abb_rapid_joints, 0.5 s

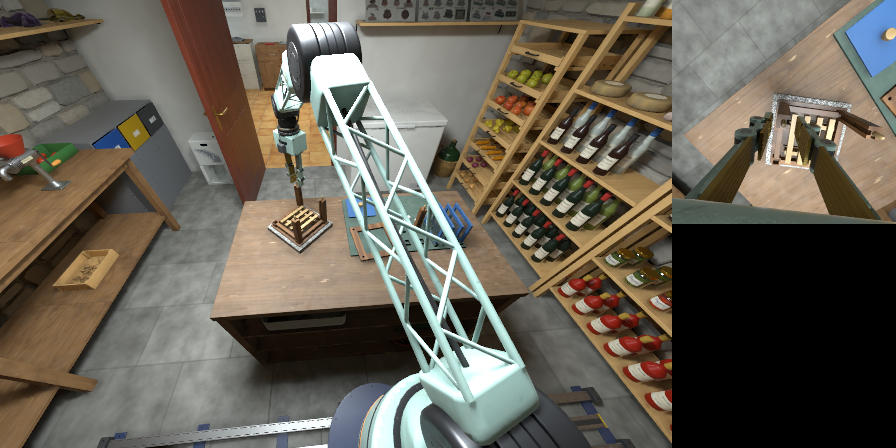R joints -19 59 63 0 59 64, 978 323 1059, 0 0 -100, -71 -71 0, 40. Torso joints 278. Base. Head -5 47. Camera 58 203 1707, 68 -5 -73, -8 -100 0
MoveAbsJ [-18.8,58.8,62.7,0.0,58.8,63.6], vmax, fine, tool0;
g_MoveTo 40.2;
Set_torso [277.6];
Set_base [0.0,0.0,0.0];
Set_head [-4.6,46.7];

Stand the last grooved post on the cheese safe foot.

MoveAbsJ [-14.5,51.1,72.1,0.0,56.9,65.6], vmax, fine, tool0;
g_MoveTo 44.1;
Set_base [0.0,0.1,0.0];
Set_head [-4.7,46.7];
